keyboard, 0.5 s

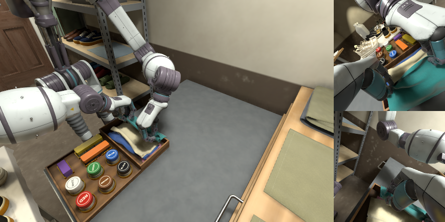R -209 526 584, 6 99 12, 67 -13 73, 0, tips 22 50 152, 31 67 154, 7 65 154. L -74 527 471, 11 99 2, 66 -8 75, 0, tips 22 -49 151, 31 -67 154, 6 -65 153. Base. Camera 606, -1 64 77, 100 2 0

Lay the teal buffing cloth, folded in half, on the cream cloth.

R> a4 f3 s5 l1 L> a7 f3 s8 i1
